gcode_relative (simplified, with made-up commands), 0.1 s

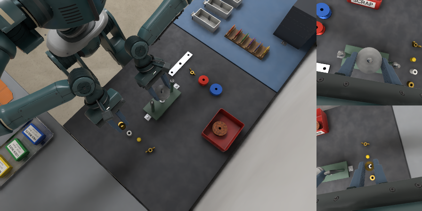R 448 -208 161, 49 -1 -87, -1 -100 0, 21. L 453 -11 101, 50 -1 -86, -1 -100 1, 56. Base. Camera 677 -271 864, -24 26 -94, 76 65 -2

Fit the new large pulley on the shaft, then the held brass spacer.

T1 G91 G1 X0.0 Y0.0 Z0.0 A0.0 B0.0 C0.0 S10.7
T2 G91 G1 X0.0 Y0.1 Z-15.2 A0.0 B0.0 C0.0 S47.4
